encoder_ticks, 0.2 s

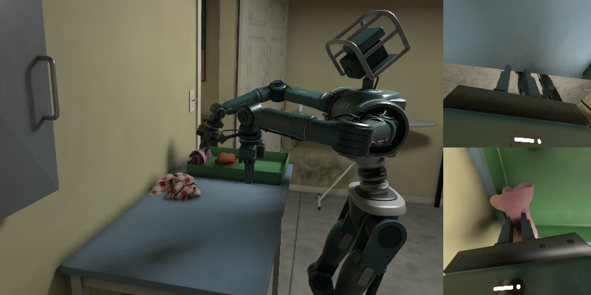R joints 103 31 -125 61 -78 55 -52, 661 -293 101, 33 -6 -94, -93 16 -34, 16. L joints 101 64 -94 102 -76 89 -151, 445 292 182, -2 -17 -98, -16 -97 17, 26. Torso joints 460. Base. Camera 459 1408 561, 6 -97 -25, -100 -7 2
3219,2402,623,2746,1157,2674,1457,16,3196,2771,974,3207,1188,3063,333,26,460,0,0,2048

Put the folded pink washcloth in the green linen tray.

3168,2407,653,2737,1126,2662,1467,10,3196,2771,974,3208,1188,3062,332,26,460,0,0,2048
